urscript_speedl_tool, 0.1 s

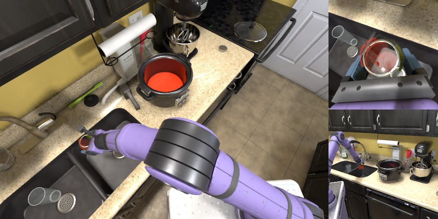R -348 713 212, -78 62 12, 16 1 99, 81. Camera 1708, 0 88 48, 100 0 0

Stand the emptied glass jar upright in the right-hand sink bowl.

speedl(in_tool([-0.043, 0.012, 0.050, 0.00, 0.00, 0.00]), a=5)
rq_move(61)
